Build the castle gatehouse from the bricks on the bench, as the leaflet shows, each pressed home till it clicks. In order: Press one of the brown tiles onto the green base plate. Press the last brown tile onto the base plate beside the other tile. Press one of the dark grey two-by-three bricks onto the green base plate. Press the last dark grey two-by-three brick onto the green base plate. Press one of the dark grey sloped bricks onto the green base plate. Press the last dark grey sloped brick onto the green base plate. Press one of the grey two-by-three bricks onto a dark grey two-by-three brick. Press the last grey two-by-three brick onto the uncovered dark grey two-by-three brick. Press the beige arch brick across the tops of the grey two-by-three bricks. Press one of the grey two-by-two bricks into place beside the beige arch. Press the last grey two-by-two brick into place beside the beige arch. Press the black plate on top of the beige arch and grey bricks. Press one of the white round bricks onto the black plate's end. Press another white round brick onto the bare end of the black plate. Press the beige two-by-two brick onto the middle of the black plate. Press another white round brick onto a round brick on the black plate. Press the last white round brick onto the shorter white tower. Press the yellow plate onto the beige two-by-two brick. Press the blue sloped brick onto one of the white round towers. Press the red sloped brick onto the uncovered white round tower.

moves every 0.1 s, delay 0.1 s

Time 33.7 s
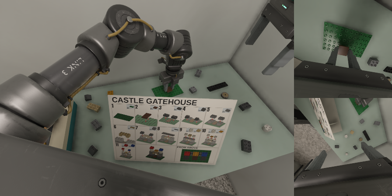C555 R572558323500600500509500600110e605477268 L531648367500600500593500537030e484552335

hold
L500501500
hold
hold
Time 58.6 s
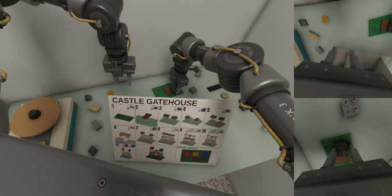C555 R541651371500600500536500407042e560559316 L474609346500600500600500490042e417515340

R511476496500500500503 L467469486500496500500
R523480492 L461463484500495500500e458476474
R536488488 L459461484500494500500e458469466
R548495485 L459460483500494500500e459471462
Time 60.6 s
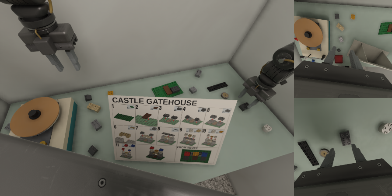C555 R627644343500600500536500407053e631549288 L438575333500600500600500506042e381496310

R506508498
hold
hold
hold
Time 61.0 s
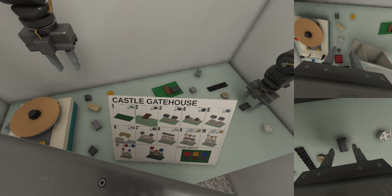C555 R629647342500600500536500407056e632550287 L438575333500600500600500506042e381496309

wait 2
R500503500
R500506500
R501511500
R501514500
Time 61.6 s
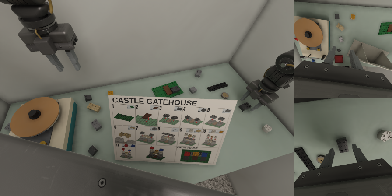C555 R629649342500600500536500407056e631551288 L438575333500600500600500506042e381496309

R501513500
R501510500
hold
hold
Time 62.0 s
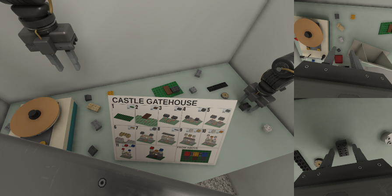C555 R630653342500600500536500407056e631554288 L438575333500600500600500506042e381496309

hold
R499500500500500500460
R500500500500500500460
R500500500500500500460
R500500500500500500460
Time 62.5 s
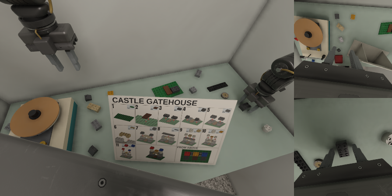C555 R630653342500600500536500407044e631554288 L438575333500600500600500506042e381496309

R500500500500500500463
hold
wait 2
R500494499
R499488499
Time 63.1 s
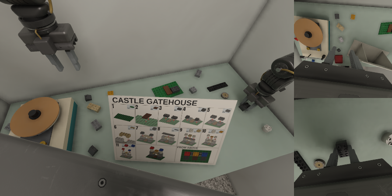C555 R630653342500600500536500407030e631554288 L438575333500600500600500506042e381496309

R497478501
R493473502
R481475504
R467482506
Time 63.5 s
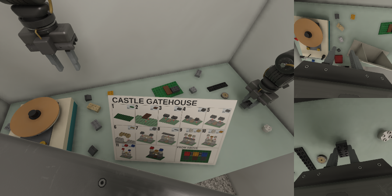C555 R628645342500600500536500407030e632548288 L438575333500600500600500506042e381496309

R453491508e484492514
R445496510500500500500
R441499511
R440500511
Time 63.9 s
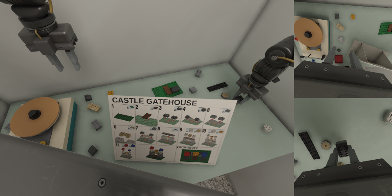C555 R610641346500600500536500407030e625546294 L438575333500600500600500506042e381496309

R440500511
R441500511
R441499512
R441500511
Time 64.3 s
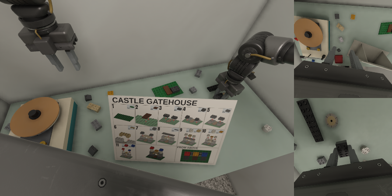C555 R587641351500600500536500407030e612548303 L438575333500600500600500506042e381496309

R441500511e458501521
R441500511
R441499511
R440499511e449497518
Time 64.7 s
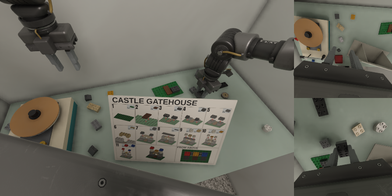C555 R564641355500600500536500407030e595549311 L438574333500600500600500506042e381496309

R440499511e445495515
R441499512
R442500511
R444501510
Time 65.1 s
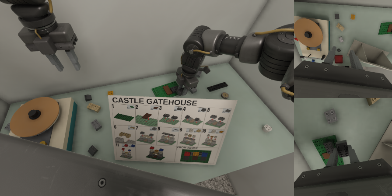C555 R540641360500600500536500407030e573549317 L438575333500600500600500506042e381496309

R453503508
R464506507
R479507504
R490507502
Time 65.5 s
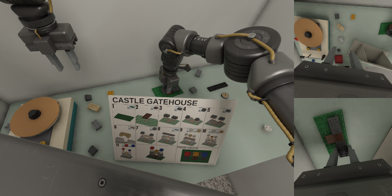C555 R523643364500600500536500407030e556552317 L438575333500600500600500506042e381496309

hold
hold
hold
hold
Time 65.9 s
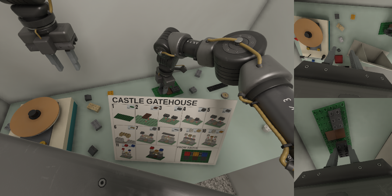C555 R522644364500600500536500407030e555553317 L438574333500600500600500506042e381496309

R500501500
R501504500
R501509500
R501513500
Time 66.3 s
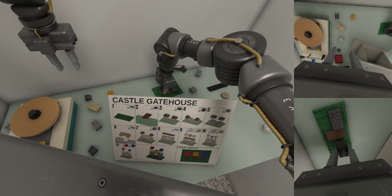C555 R522645364500600500536500407030e554554317 L438575333500600500600500506042e381496309

R500514500
R500512500
R500508500
R501505500
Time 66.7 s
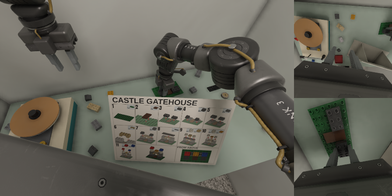C555 R522650364500600500536500407030e553558316 L438575333500600500600500506042e381496309

hold
hold
hold
R500504500
R500507500
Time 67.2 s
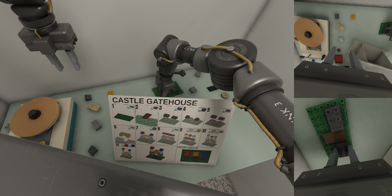C555 R522651364500600500536500407030e553558316 L438575333500600500600500506042e381496309

R500510500
R500513500
hold
R500511500
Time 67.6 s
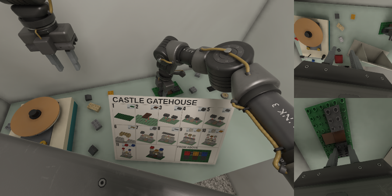C555 R522652365500600500536500407030e552559317 L438574333500600500600500506042e381496310

hold
hold
R500505500
R500501500500500500512
R500500500
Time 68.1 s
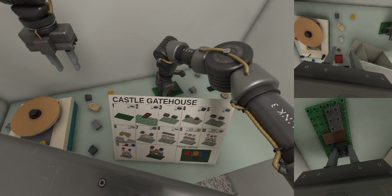C555 R522652365500600500536500407030e552559316 L438575333500600500600500506042e381496310

hold
hold
R500499499 L500500499
hold
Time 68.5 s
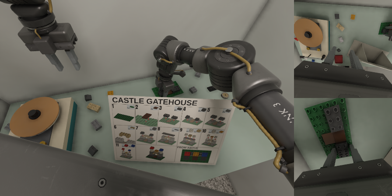C555 R522652364500600500536500407042e553559316 L438574333500600500600500506042e381496309

hold
hold
R500495500 L506497502
R500488499 L512494505
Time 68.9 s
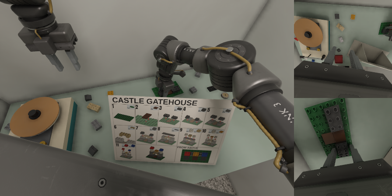C555 R522652364500600500536500407042e553558316 L438575333500600500600500506042e382496310

R501477498500499500500 L523489509
R503468497500497500500 L533485512
R504459493500493500500 L540481515500501500500
R506454487500489500500e525461501 L542480516
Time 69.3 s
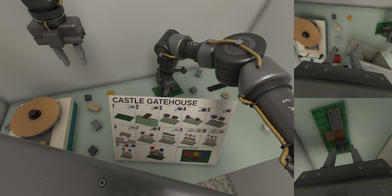C555 R523642363500600500539500408042e558550317 L448570336500600500600500506042e393490314

R508451483499486500500e527452498 L542480516500501500500
R509450481499485500500e524450495 L542480516e544481506
R509450481499484500500e522453493 L541481515500501500500e545478500
R508454482499485500500e518457491 L537482514501501500500e542480497
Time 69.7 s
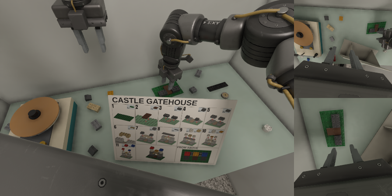C555 R526623357500600501555500417042e568531315 L464562343500600499600500505042e410483316

R506464486499488500500e511463490 L529486511e532487498
R504477490499492500500e506473492 L519491508e521493499
R501488495 L509496504e510497500
R500496499
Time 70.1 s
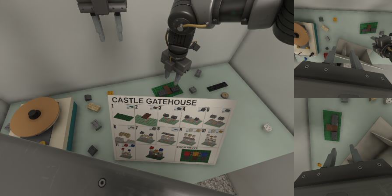C555 R527610352500600500567500426042e571520313 L475557347500600500600500504042e419479316

R500500501500500500500
L500500500
hold
R500500499
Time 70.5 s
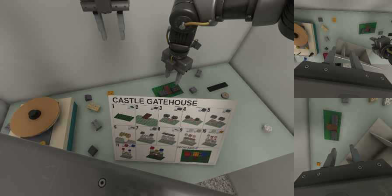C555 R528610352500600500567500426042e571520312 L475557347500600500600500504042e420479315

hold
B500500506
B500500516
B501500528
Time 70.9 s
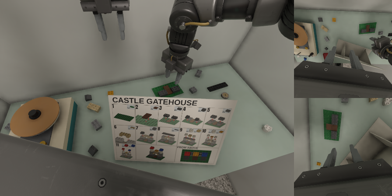C555 R528610352500600500567500426042e570520313 L475557347500600500600500504042e418479315

R498499500 L498500500 B501500539
L497500500 B501500550
R498500500 B501500560
R498500500 B502500567
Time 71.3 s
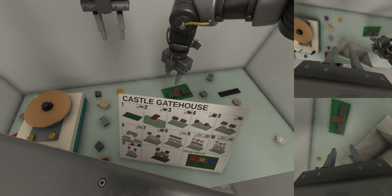C555 R527610352500600500567500426042e569520314 L475557347500600500600500504042e417479314

R498500500500499500500 B502500572
L499500500 B502500575
B501500577
B502500580
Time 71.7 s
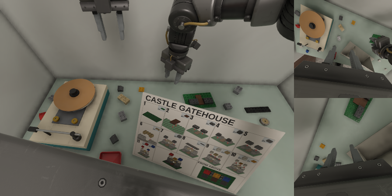C555 R527610352500600500568500426042e568520314 L475557347500600500600500504042e416479313

R500499499 B502500579
B502500575
B501500571
L501499499 B501500565
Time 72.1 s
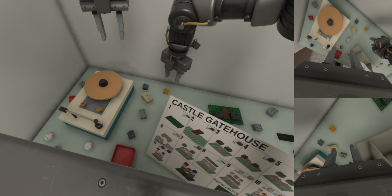C555 R527610352500600500568500426042e568520314 L475557347500600500600500504042e417479313

B501500556
B501500548
R502500499 B501500538
L502500500 B501500526
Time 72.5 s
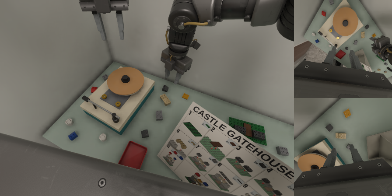C555 R527610352500600500568500426042e570520313 L475557347500600500600500504042e418479315

R502500500 B501500515
R502500500500501500500 L503500500
hold
hold
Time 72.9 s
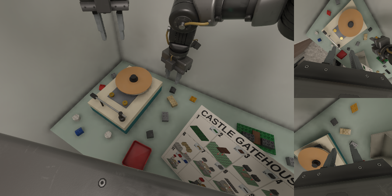C555 R528610352500600500567500426042e571520312 L475557347500600500600500504042e420479316

hold
hold
R497504494500502500500 L496500504500498500500
R494509487500505500503 L493500509500495500500
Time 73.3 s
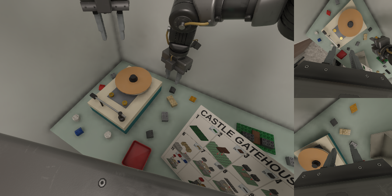C555 R528610352500600500567500426042e571521312 L475557347500600500600500504042e419479316

R488517476500509500500 L487500518500491500500
R483523468500513500506 L483500524500489500500
R479528461500515500500 L479500528500487500500
R477530458500516500500 L479500528500486500500
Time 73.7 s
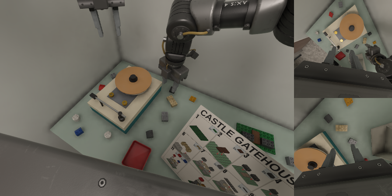C555 R522617342500600500556500417048e572527314 L470557354500600500599500516042e418481317

R478530458500516500500 L483501522500489500500
R478531457500517500504e486524505 L488500515500492500500
R478531457500517500500 L494500507
R478531457500516500500
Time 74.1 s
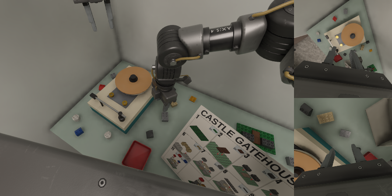C555 R513629326500600500536500407052e567537316 L464557362500600500595500530042e418483319

R479530458499516500500
R480529461499515501503
R484527470500512501500
R490523480500508500500
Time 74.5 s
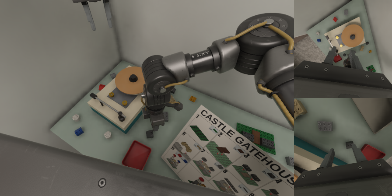C555 R505641310500600500516500401055e559548317 L463557363500600500595500530042e418483319

R495516490 L501499500
R498510496
R500505499
L500500500
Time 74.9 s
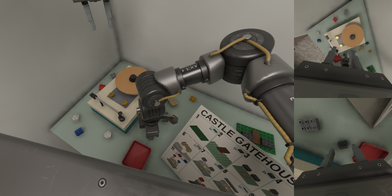C555 R503647306500600500511500401055e557553317 L464557363500600500595500530042e418482319

hold
hold
R500503500
R500506500
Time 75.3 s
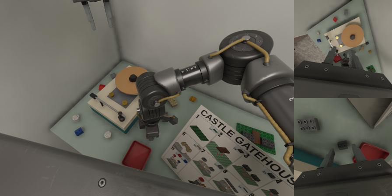C555 R503647306500600500512500401055e557553317 L464557363500600500595500530042e418482319

R499511500
R499514500
R499513500
R499509500
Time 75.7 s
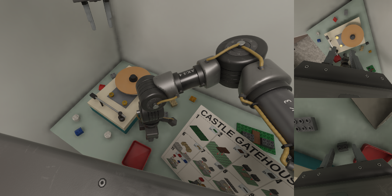C555 R503652306500600500512500401055e556557316 L464557363500600500595500530042e418482319

R499505500
R500502500
hold
hold
R500499500500500500460
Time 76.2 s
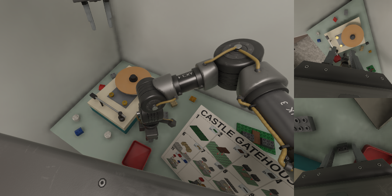C555 R503653306500600500512500401055e556558316 L464557363500600500595500530042e418482319

R500499500500500500460
R500500500500500500460
R500500499500500500460
hold
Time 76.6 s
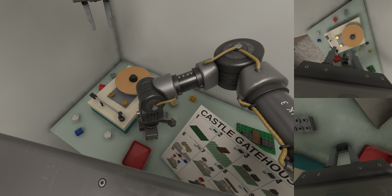C555 R503653306500600500512500401030e556558316 L464557363500600500595500530042e418482319

hold
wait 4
R500495500
R501488501
R502478503e502480502
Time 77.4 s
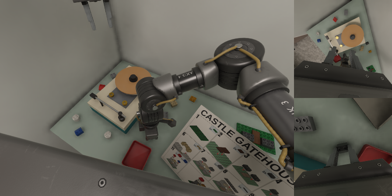C555 R503651306500600500512500401030e556556316 L464557363500600500595500530042e418482319

R505473506 Le502498499
R511474517
R519480529
R527490541
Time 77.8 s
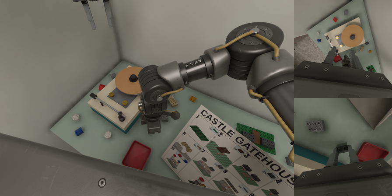C555 R507642313500600500512500401030e562547317 L464557363500600500595500530042e418482319

R531495548
R533497551
R533498550
R534497551501501500500
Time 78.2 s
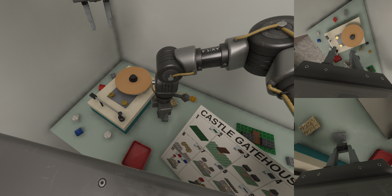C555 R519640331500600499512499401030e572545316 L464557363500600500595500530042e418482318

R534497548501502500500e515495498
R537498536501508500500e519496497
R541499520501515500500e527497496
R546499498500525500500
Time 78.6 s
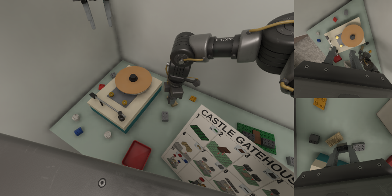C555 R534639346500600500502500400030e580543315 L464557363500600500595500530042e418482318

R550499481500533500500
R552501471500538500500
R552500469500539500500
R552500468500539500500
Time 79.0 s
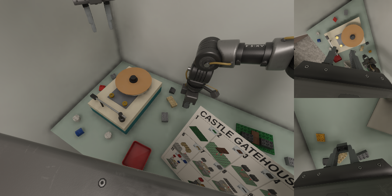C555 R553641337500600500456500410030e601547309 L464558363500600500595500530042e417483319

R552500468499540500500e554501472
R552499468499540500500e550494469
R552499469499540500500e544490468
R552499468500540500500e546493463
